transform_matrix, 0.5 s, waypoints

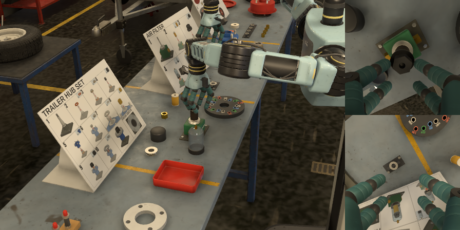R 453 -378 219, 0 0 -100, 69 72 0, 46, tips 19 -31 131, 19 31 131, -19 31 131, -19 -31 131. L 476 -4 123, 0 0 -100, -69 -72 -1, 32, tips 19 24 131, 19 -24 131, -19 -24 131, -19 24 131. Base. Camera 340 1418 904, 14 -86 -50, -99 -14 -4
right matrix: -0.720 0.694 0.005 0.453 0.694 0.720 -0.004 -0.378 -0.006 0.000 -1.000 0.219; gripper: 0.046; thumb: 0.019 -0.031 0.131; index: 0.019 0.031 0.131; middle: -0.019 0.031 0.131; ring: -0.019 -0.031 0.131
left matrix: 0.722 -0.692 0.003 0.476 -0.692 -0.722 0.004 -0.004 0.000 -0.005 -1.000 0.123; gripper: 0.032; thumb: 0.019 0.024 0.131; index: 0.019 -0.024 0.131; middle: -0.019 -0.024 0.131; ring: -0.019 0.024 0.131
base: 0.000 0.000 0.000

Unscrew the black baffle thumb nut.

right thumb: 0.019 -0.032 0.131
left matrix: 0.626 -0.780 0.003 0.478 -0.780 -0.626 0.004 -0.002 -0.002 -0.005 -1.000 0.123; gripper: 0.025; thumb: 0.019 0.020 0.131; index: 0.019 -0.021 0.131; middle: -0.019 -0.016 0.131; ring: -0.019 0.014 0.131
